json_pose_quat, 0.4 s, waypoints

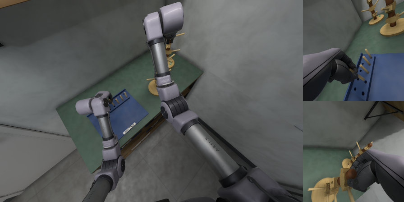R 702 -175 378, 2 0 -100, 96 -27 1, 24, tips 14 26 124, 22 66 126, 5 64 124, -12 42 56, -28 41 50. L 583 199 125, 8 -3 -100, -96 25 -8, 0, tips 15 -41 124, 21 -54 125, 5 -57 126, -11 -40 61, -27 -37 55. Base. Camera 222 -13 753, 43 -9 -90, -21 -98 0
{"right": {"position": [0.702, -0.175, 0.378], "rotation": [0.004, 0.798, 0.603, 0.007], "gripper": 0.024, "thumb": [0.014, 0.026, 0.124], "index": [0.022, 0.066, 0.126], "middle": [0.005, 0.064, 0.124], "ring": [-0.012, 0.042, 0.056], "little": [-0.028, 0.041, 0.050]}, "left": {"position": [0.583, 0.199, 0.125], "rotation": [0.021, -0.610, 0.791, -0.035], "gripper": 0.000, "thumb": [0.015, -0.041, 0.124], "index": [0.021, -0.054, 0.125], "middle": [0.005, -0.057, 0.126], "ring": [-0.011, -0.040, 0.061], "little": [-0.027, -0.037, 0.055]}, "base": [0.000, 0.000, 0.000]}

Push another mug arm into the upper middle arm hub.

{"right": {"position": [0.700, -0.174, 0.367], "rotation": [0.000, 0.797, 0.603, 0.002], "gripper": 0.009, "thumb": [0.019, 0.055, 0.114], "index": [0.020, 0.046, 0.119], "middle": [0.005, 0.052, 0.120], "ring": [-0.012, 0.043, 0.056]}, "left": {"position": [0.572, 0.162, 0.186], "rotation": [0.003, -0.530, 0.836, -0.141], "thumb": [0.016, -0.056, 0.119], "index": [0.021, -0.048, 0.122], "middle": [0.005, -0.049, 0.121], "ring": [-0.012, -0.042, 0.057], "little": [-0.027, -0.038, 0.053]}}
